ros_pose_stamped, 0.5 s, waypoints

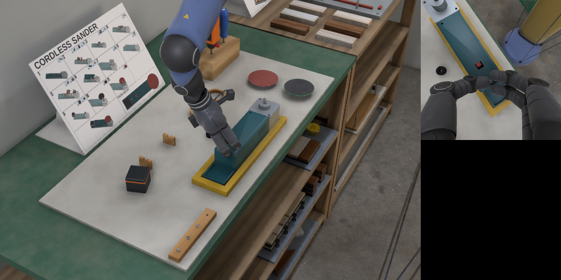R 642 -90 104, -35 -24 -91, -56 83 0, 0, tips 0 -12 159, 15 8 159, -15 11 161. Base. Camera 438 1167 1158, 15 -76 -63, -98 -19 0
pose: {position: {x: 0.6419, y: -0.0896, z: 0.1035}, orientation: {x: 0.284, y: -0.934, z: 0.065, w: 0.205}}
gripper: {position: 0.0000}
thumb: {thumb_x: 0.0000, thumb_y: -0.0124, thumb_z: 0.1588}
index: {index_x: 0.0152, index_y: 0.0081, index_z: 0.1595}
middle: {middle_x: -0.0152, middle_y: 0.0111, middle_z: 0.1608}
base: {forward: 0.0000, left: 0.0000, turn_left: 0.000}

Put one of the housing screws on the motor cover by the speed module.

pose: {position: {x: 0.6413, y: -0.0900, z: 0.0998}, orientation: {x: 0.287, y: -0.946, z: 0.047, w: 0.144}}
thumb: {thumb_x: 0.0000, thumb_y: -0.0108, thumb_z: 0.1576}
index: {index_x: 0.0152, index_y: 0.0082, index_z: 0.1594}
middle: {middle_x: -0.0152, middle_y: 0.0071, middle_z: 0.1589}
